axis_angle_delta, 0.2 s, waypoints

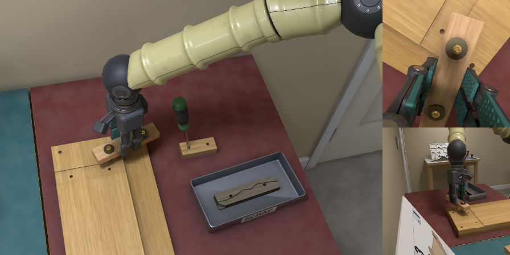R 825 -47 89, 1 0 -100, 99 -13 1, 36. Base. Camera 274 316 1099, 39 -41 -82, -64 -77 8

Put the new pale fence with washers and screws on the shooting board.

position: -3.6 8.2 0.0; rotation: 0.03 0.00 -1.00 12.9; gripper: 2.8
base: 0.0 0.0 0.0
